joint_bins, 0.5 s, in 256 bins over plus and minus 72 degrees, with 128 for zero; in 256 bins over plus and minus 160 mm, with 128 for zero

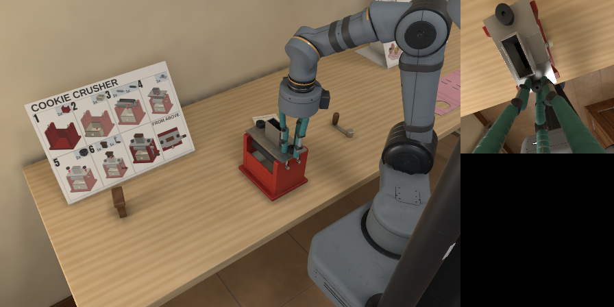R joints 51 -80 4 118 -19 68 170, 399 11 163, 1 0 -100, 36 -93 0, 26. Torso joints 770. Base. Camera -187 591 872, 62 -40 -67, -55 -83 -1

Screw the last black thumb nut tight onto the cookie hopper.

128 128 128 128 128 128 125 82 128 128 128 128
